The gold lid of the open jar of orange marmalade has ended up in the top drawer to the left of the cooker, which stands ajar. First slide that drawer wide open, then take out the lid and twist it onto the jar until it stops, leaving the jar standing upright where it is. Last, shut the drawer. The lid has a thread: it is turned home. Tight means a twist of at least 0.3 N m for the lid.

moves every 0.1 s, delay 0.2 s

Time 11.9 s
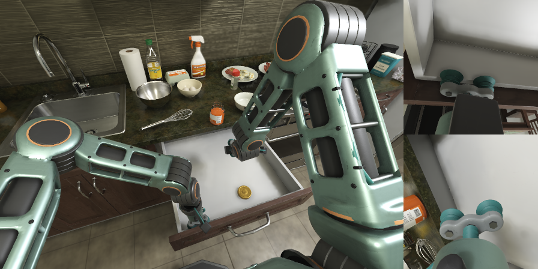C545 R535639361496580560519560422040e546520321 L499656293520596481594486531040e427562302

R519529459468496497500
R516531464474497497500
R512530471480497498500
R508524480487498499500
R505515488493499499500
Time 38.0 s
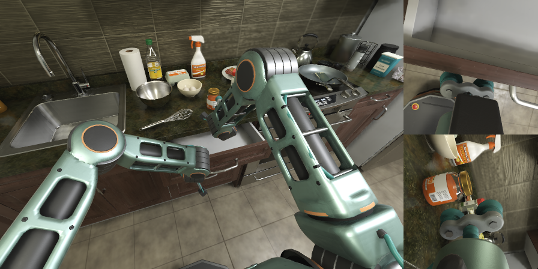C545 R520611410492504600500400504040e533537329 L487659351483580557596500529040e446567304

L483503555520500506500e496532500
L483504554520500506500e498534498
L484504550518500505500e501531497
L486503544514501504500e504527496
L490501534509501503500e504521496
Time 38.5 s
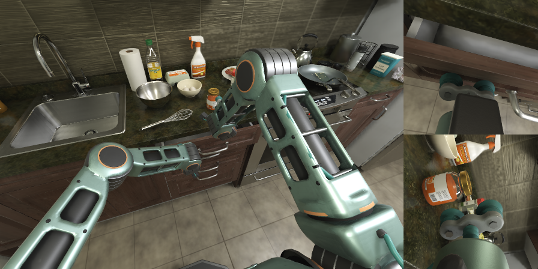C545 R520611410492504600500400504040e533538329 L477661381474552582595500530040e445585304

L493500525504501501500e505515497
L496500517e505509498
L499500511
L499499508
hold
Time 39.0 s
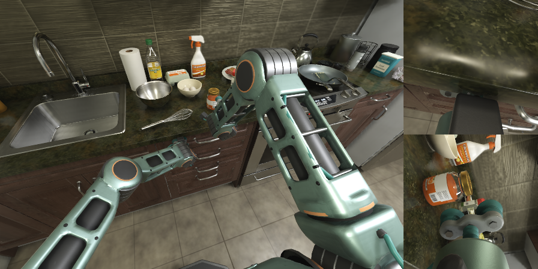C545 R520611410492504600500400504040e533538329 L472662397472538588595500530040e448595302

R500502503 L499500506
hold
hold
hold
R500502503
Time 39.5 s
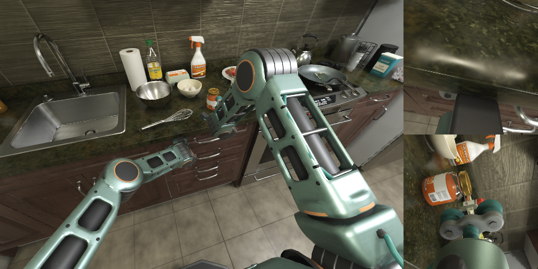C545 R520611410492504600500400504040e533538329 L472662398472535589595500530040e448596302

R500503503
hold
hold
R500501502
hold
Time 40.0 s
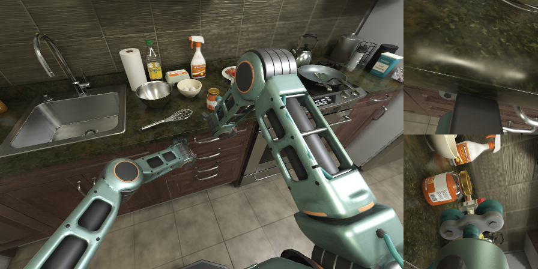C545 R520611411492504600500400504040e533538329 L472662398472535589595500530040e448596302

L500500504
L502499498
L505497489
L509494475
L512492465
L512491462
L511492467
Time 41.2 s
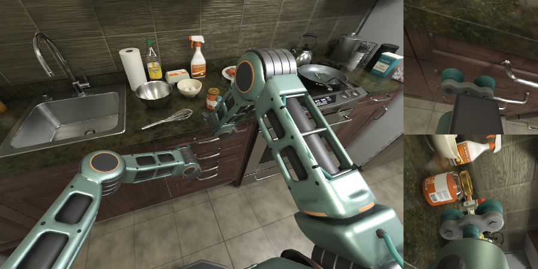C545 R520612410492504600500400504040e533538329 L478657378473538588596500529040e439590303

hold
hold
hold
hold
hold
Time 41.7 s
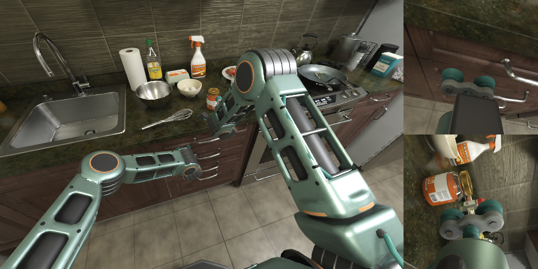C545 R520612410492504600500400504040e533538329 L478657378473538588596500529040e439590303

hold
hold
hold
hold
hold
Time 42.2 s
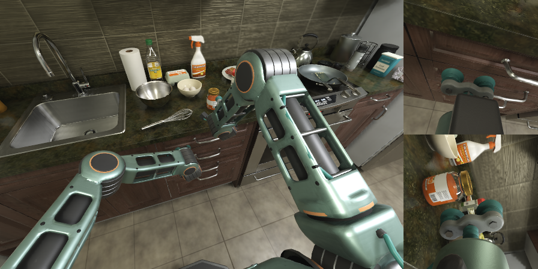C545 R520612410492504600500400504040e533538329 L478657378473538588596500529040e439590303

hold
hold
hold
hold
hold
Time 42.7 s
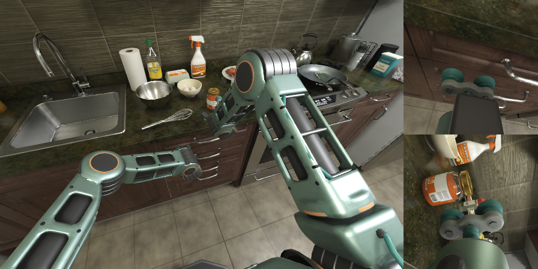C545 R520612410492504600500400504040e533538329 L478657378473538588596500529040e439590303

done
